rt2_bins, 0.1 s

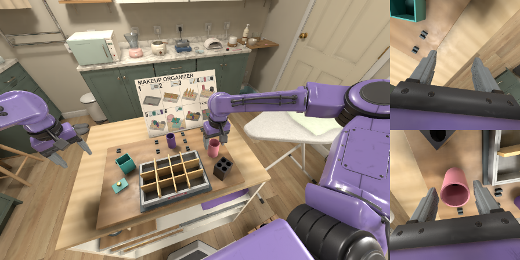R 458 -253 100, 0 0 -100, 8 100 0, 66. L 538 252 167, 0 0 -100, -38 92 0, 66. Base. Camera 125 -30 586, 65 -26 -71, -37 -93 0

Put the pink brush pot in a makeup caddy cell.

0 128 128 129 128 128 128 185 128 128 128 128 128 128 75 128 128 128
